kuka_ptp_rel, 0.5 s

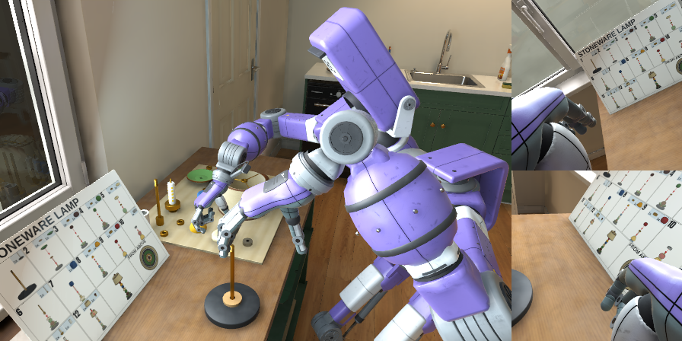R joints 87 74 -65 123 68 -49 49, 473 -192 105, -10 35 -93, 98 17 -4, 35, tips 15 12 111, 15 81 112, 6 44 74, -10 40 66. L joints 112 55 -36 109 83 -102 22, 493 230 362, 0 0 -100, -91 42 0, 96, tips 15 12 123, 21 -106 124, 4 -106 125, -13 -107 122. Torso joints 372. Base. Camera 675 669 722, -31 -84 -44, -94 34 3

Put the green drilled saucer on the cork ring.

R: PTP_REL {A1 -2.22, A2 18.03, A3 3.54, A4 2.08, A5 2.27, A6 1.41, A7 7.05}
R: GRIP(35.4)
